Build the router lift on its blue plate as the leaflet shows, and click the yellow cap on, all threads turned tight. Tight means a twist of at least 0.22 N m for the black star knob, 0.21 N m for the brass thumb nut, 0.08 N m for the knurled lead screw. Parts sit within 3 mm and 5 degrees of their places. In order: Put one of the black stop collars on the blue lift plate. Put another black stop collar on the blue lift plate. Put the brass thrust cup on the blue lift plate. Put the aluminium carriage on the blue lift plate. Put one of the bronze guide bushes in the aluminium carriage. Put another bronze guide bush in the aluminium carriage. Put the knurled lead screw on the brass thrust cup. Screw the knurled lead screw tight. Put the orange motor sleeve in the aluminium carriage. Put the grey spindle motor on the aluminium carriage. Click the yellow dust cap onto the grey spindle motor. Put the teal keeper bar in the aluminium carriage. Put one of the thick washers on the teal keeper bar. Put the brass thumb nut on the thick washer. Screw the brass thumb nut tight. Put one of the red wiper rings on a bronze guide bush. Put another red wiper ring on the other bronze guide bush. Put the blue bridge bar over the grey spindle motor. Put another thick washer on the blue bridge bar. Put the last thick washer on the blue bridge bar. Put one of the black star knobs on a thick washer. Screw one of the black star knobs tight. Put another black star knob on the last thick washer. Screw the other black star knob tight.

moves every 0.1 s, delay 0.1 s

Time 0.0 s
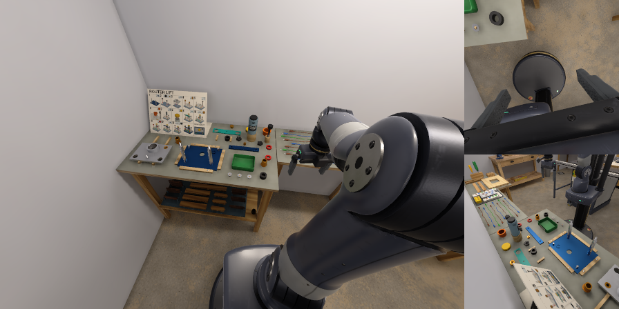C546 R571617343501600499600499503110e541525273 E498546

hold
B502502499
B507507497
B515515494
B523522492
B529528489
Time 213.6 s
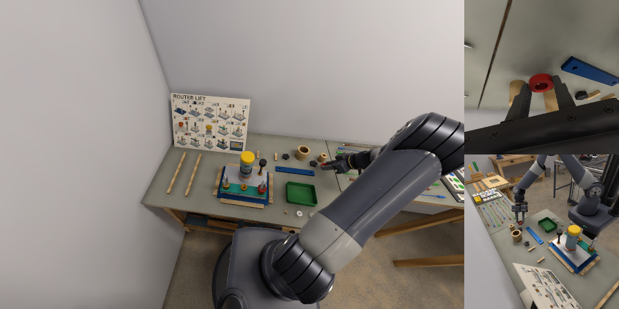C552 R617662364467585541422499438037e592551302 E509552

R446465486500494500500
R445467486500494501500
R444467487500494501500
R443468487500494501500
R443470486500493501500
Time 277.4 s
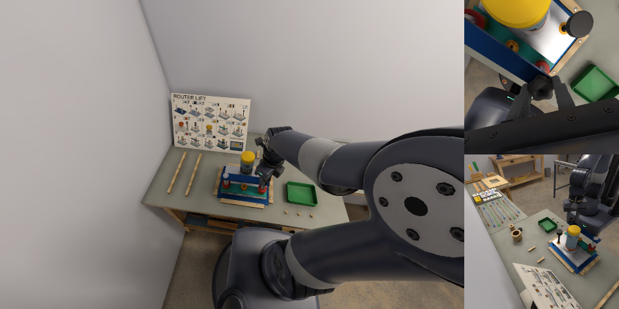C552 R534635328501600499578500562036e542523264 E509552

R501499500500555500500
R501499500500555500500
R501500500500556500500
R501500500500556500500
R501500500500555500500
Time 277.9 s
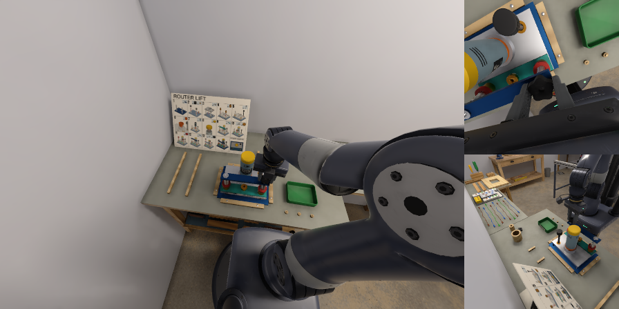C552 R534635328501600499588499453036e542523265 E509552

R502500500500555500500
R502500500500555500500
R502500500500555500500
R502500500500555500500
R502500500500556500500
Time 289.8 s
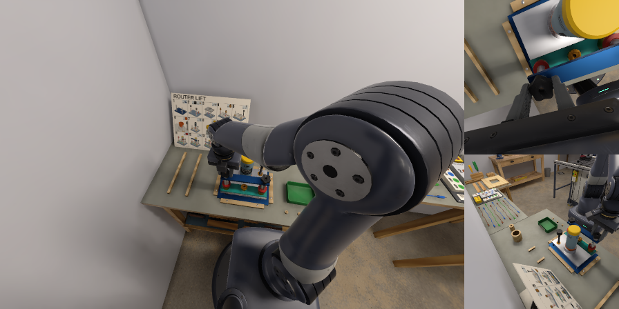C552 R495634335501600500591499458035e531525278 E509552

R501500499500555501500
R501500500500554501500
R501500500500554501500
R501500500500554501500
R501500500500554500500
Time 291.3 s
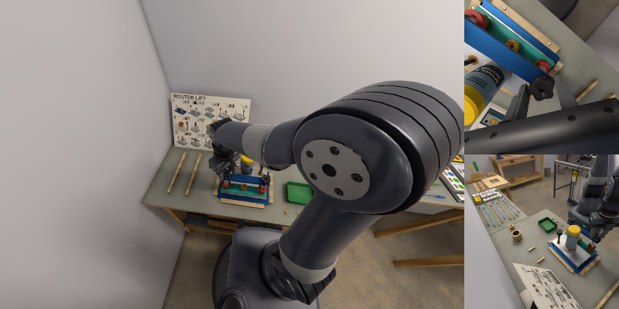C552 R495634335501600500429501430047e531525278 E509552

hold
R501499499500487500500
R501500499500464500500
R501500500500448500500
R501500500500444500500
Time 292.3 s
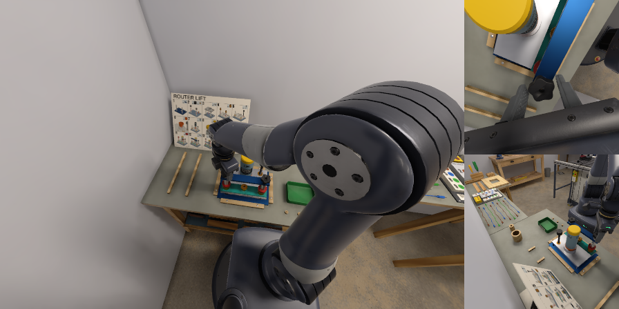C552 R495634335501600500561500421047e531525278 E509552

R501500500500443500500
R501500500500443500500
R501500499500443500500
R501499499500443500500
R501499500500444500500
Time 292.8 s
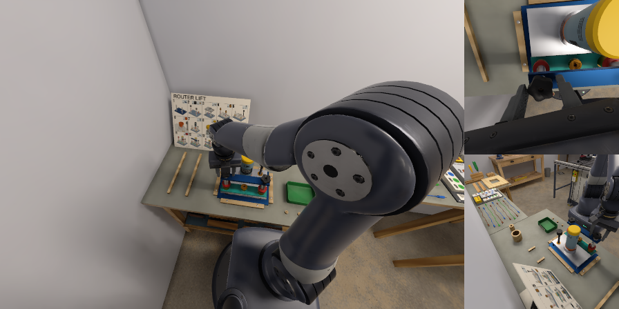C552 R495634335501600500599499517047e531525277 E509552

R501499500500443500500
R500500500500442500500
R500500500500443500500
R501500499500443500500
R501499499500443500500
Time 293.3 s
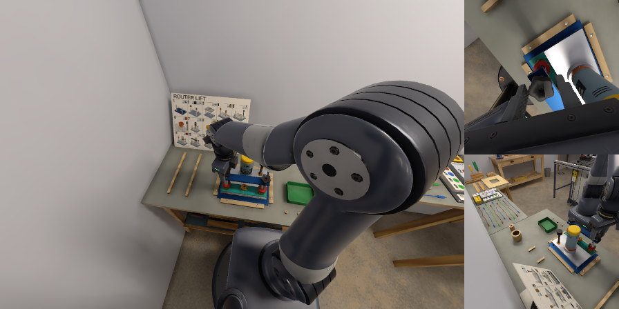C552 R495634335501600500531500595047e531525278 E509552

R501499500500443500500
R501500500500443500500
R501500499500443500500
R501500499501443500500
R501499500501443500500
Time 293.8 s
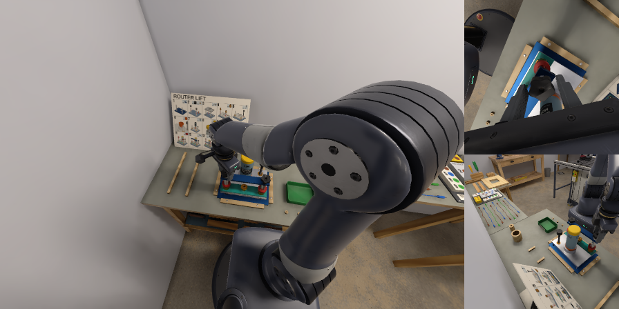C552 R495634335501600500423501563047e531525278 E509552

R501499500500443500500
R501500500500443500500
R501500499500456500460
R501499499500479500460
R501499500500495500460
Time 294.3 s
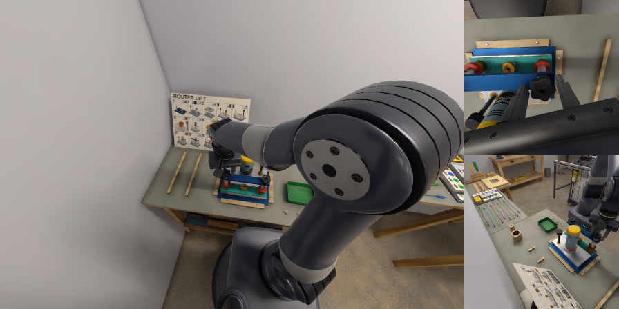C552 R495634335501600500401501485037e531525278 E509552

R501500500500500500464
hold
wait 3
R501500500500524500500
R501500500500548500500
R501500500500557500500
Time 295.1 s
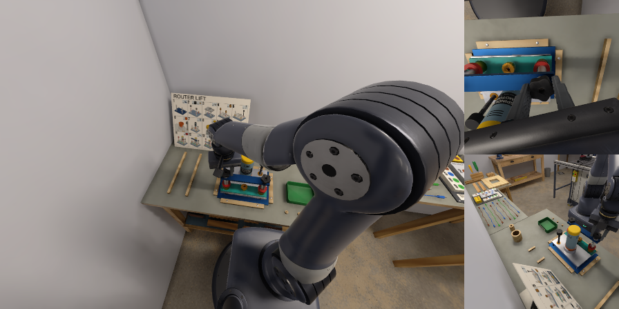C552 R495634335501600500400501510035e531525278 E509552

R502500500500557500500
R502500500500557500500
R502500500500557500500
R502500500500558500500
R502500500500557500500
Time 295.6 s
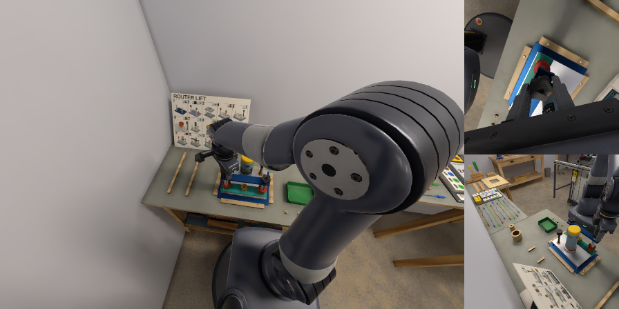C552 R495634335501600500462501592035e531525278 E509552

R502500500500557500500
R502500500500557500500
R502500500500557500500
R502500499500557500500
R502500499500558500500
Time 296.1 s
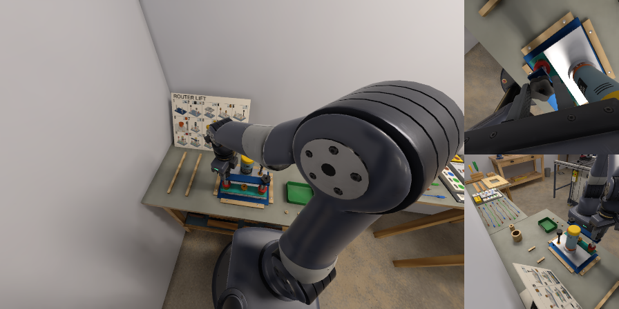C552 R495634335501600500564500577035e531525278 E509552

R502500499500557500500
R502500499500557500500
R502500499500557500500
R502500499500557500500
R502500499500558500500
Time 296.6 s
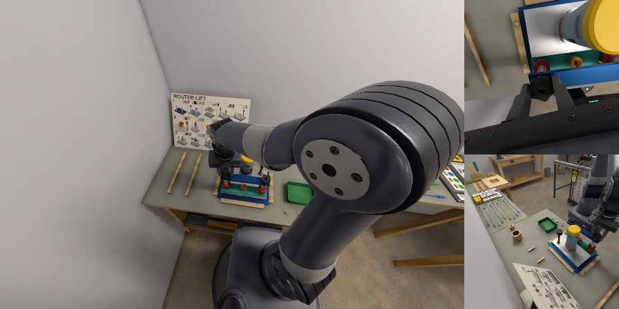C552 R495634335501600500598499478035e531525278 E509552

R501500499500557500500
R501500499500557500500
R501500499500557500500
R501500499500557500500
R501500499500558500500
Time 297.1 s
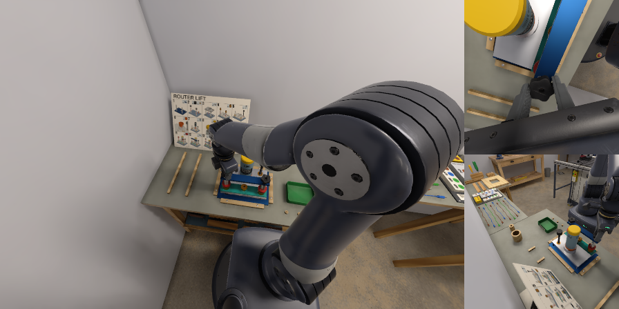C552 R495634335501600500537500407035e531525278 E509552

R501500500500558500500
R501500500500558500500
R501500500500553500500
R501500500500533500500
R501500500500511500500
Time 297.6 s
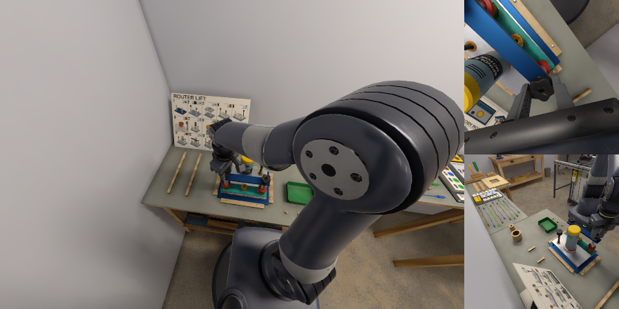C552 R495634335501600500432501427035e531525278 E509552

hold
hold
R501500500500500500512
hold
hold
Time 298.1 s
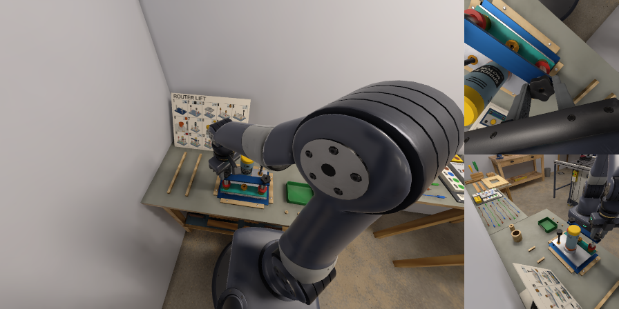C552 R495634335501600500429501430045e531525278 E509552

hold
R501499499500487500500
R501499499500464500500
R501500500500448500500
R501500500500443500500
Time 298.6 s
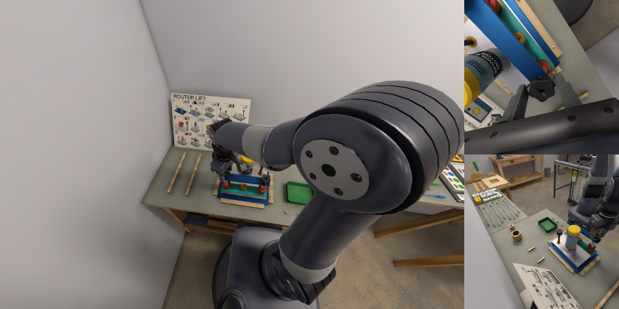C552 R495634335501600500468500405047e531525278 E509552

R501499500500443500500
R501499499500443500500
R501500499500444500500
R501500500500443500500
R501499500499443500500
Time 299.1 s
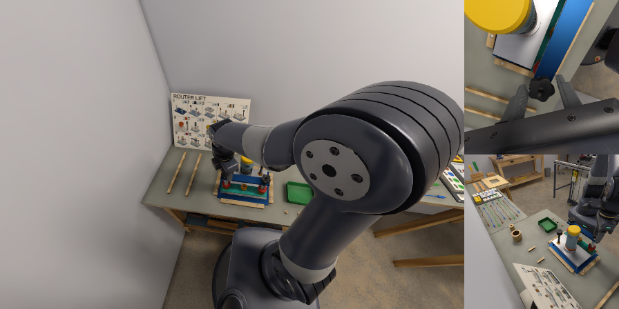C552 R495634335501600500569499428047e531525278 E509552

R501499500499443500500
R501500499500443500500
R501500499500442500500
R500499500500443500500
R500499500500443500500
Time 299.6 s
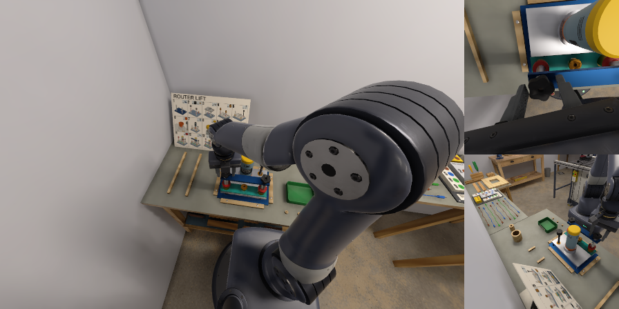C552 R495634335501600500599499517047e531525278 E509552

R501500499500443500500
R501500499500442500500
R501500500500443500500
R501499500500444500500
R501499500500444500500
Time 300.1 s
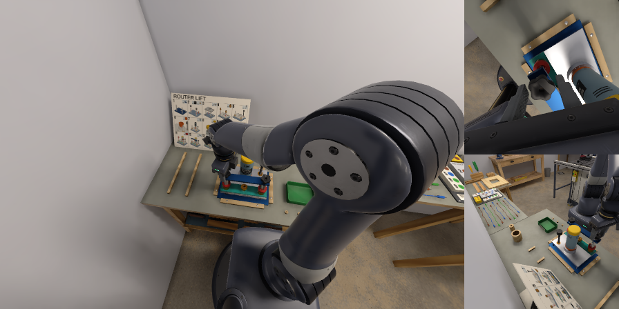C552 R495634335501600500521500598047e531525278 E509552

R501499500500442500500
R501500499500443500500
R501500499500443500500
R501500500500443500500
R501499500500443500500
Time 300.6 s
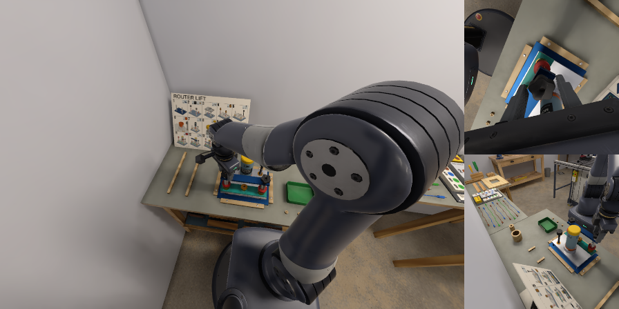C552 R495634335501600500423501563047e531525278 E509552

R501499499500443500500
R501500499500443500500
R501500500500456500460
R501500500500479500460
R501499500500495500460
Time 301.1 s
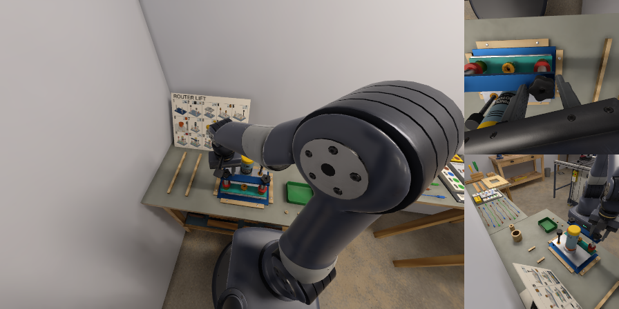C552 R495634335501600500401501485037e531525278 E509552

R501499499500500500463
hold
R501499499500500500500
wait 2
R502499500500524500500
R502500500500548500500
R502500500500557500500
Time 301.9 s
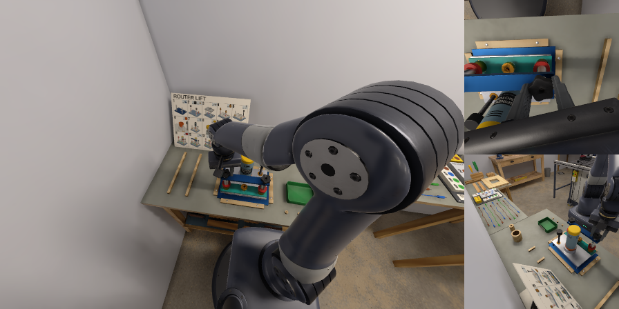C552 R495634335501600500400501499035e531525278 E509552

R501500499500558500500
R501500499500558500500
R501500500500557500500
R501500500500558500500
R502500500500558500500
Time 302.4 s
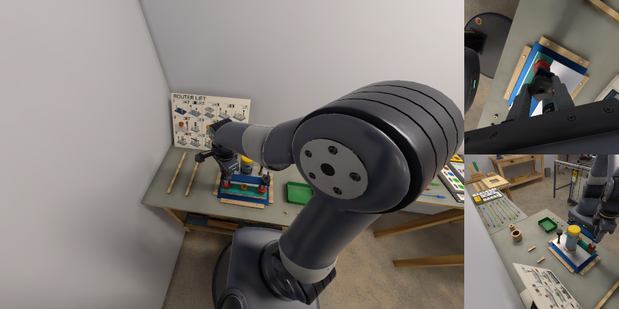C552 R495634335501600500462501593035e531525278 E509552

R502500500500557500500
R501500500500557500500
R501500500500557500500
R501500500500557500500
R501500500500557500500
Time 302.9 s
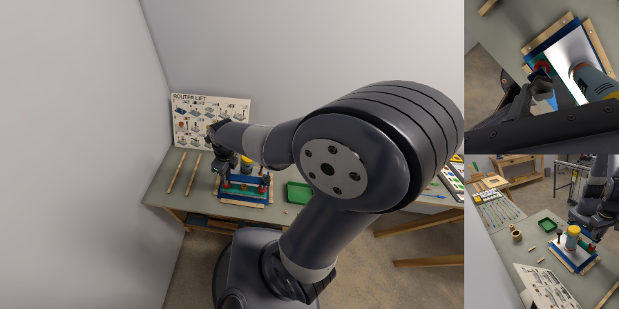C552 R495634335501600500555500583035e531525278 E509552

R502500500500557500500
R502500500500557500500
R502500500500558500500
R502500500500557500500
R502500500500557500500
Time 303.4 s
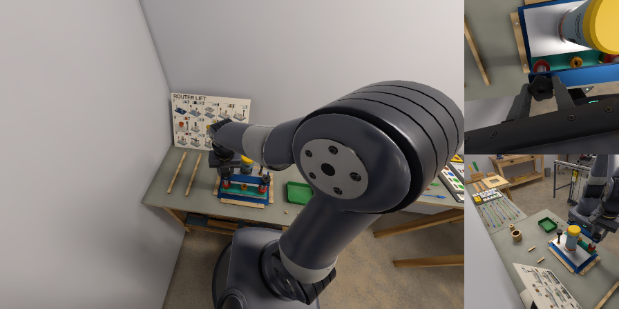C552 R495634335501600500598499479035e531525278 E509552

R502500500500557500500
R502500500500558500500
R502500500500558500500
R502500500500557500500
R502500500500557500500
